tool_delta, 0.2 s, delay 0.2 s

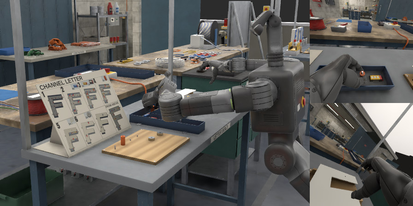R 289 408 2157, -42 77 48, -51 -64 58, 86, tips 15 -4 124, 21 98 125, 4 97 125, -12 98 122, -28 98 106. L -8 533 1945, 16 76 63, 97 0 -24, 5, tips 15 -33 124, 15 -61 125, 7 -44 66, -10 -41 59, -21 -40 54. Base. Camera 566, 0 25 97, 100 -1 0

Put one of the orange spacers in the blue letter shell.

R500500500500500500501t500500500i500500500m500500500r500500500l500500500 L494500506500500500495t501495499i500505499m500500500r500500499l500500500
